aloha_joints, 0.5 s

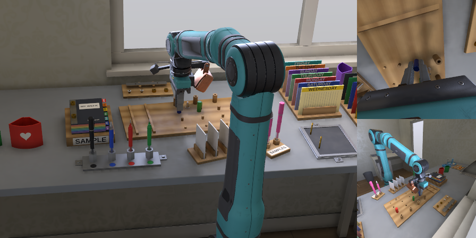R joints -28 -5 118 0 67 96, 517 242 42, 0 0 -100, 92 38 0, 14. Camera -1189 -23 1047, 84 13 -52, 17 -98 3
[-0.488, -0.090, 2.055, 0.000, 1.178, 1.667, 0.13]

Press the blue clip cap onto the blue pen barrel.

[-0.593, -0.183, 1.989, 0.008, 1.335, 1.780, 0.00]
